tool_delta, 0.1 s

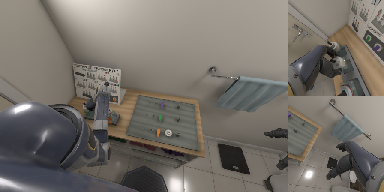R 490 435 105, 0 100 0, 36 0 93, 96, tips 15 -12 123, 21 106 124, 4 106 125, -13 107 122, -28 104 102. L -331 640 420, 0 100 0, 99 0 -13, 40, tips 15 -20 124, 24 -75 125, 6 -74 125, -10 -43 56, -22 -42 51. Base. Head 26 50. Camera 770, 0 77 64, 100 0 0

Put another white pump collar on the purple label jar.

R500500500 L500501502500500500485t501482496i499511498m500508498r500500500l500500500 B500500500
